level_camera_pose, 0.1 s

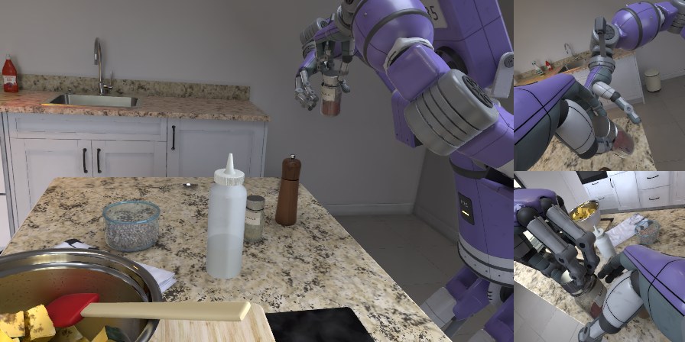R 180 107 986, 55 59 -60, -83 27 -49, 80, tips 15 -1 125, 21 94 126, 4 94 125, -12 95 122. L 181 58 959, 13 93 34, 47 24 -85, 32, tips 14 -23 124, 24 -69 125, 6 -72 125, -10 -43 55. Camera 1353, 2 30 95, 100 -8 0
R545527497555559440417527451080t500500500i500500500m500500500r500500500 L545514490513593534547524415032t500500500i500500500m500500500r500500500

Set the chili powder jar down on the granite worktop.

R545527497555560442417527451080 L545514490513593534547524415017t505458482i497523492m500522492
